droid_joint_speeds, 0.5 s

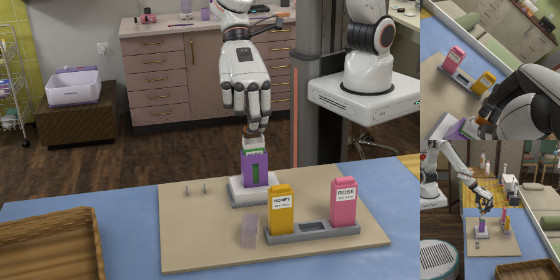R joints 80 21 94 -123 -62 113, 285 -574 1030, -1 -3 -100, 95 -32 -1, 8, tips 21 51 177, 34 80 178, 10 79 178, -14 61 80, -31 60 73. Torso joints 517. Base. Camera 1193 -1130 1516, -81 39 -44, 46 88 -7

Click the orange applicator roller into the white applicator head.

[-0.04, -0.09, 0.18, -0.07, 0.29, -0.16, 1.00, 0.000, 0.000, 0.000, 0.000, 0.000, 0.000, 0.000, 0.000, 0.000, 0.001, -0.002, 0.005, 0.001, -0.002, 0.002, 0.000, 0.000, 0.000, 0.000]
